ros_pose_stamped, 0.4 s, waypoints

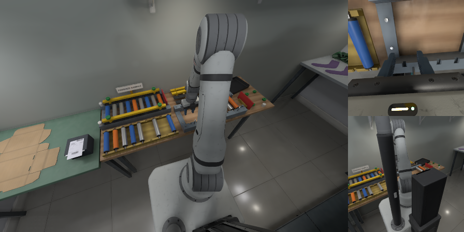R 472 -118 102, -1 -1 -100, 6 -100 1, 45. Base. Camera -5 129 740, 59 -17 -79, -28 -96 0
pose: {position: {x: 0.4718, y: -0.1181, z: 0.1018}, orientation: {x: 1.000, y: 0.028, z: -0.003, w: 0.003}}
gripper: {position: 0.0450}
base: {forward: 0.0000, left: 0.0000, turn_left: 0.000}

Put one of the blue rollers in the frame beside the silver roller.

pose: {position: {x: 0.4601, y: -0.0050, z: 0.0883}, orientation: {x: 1.000, y: 0.029, z: -0.003, w: 0.000}}
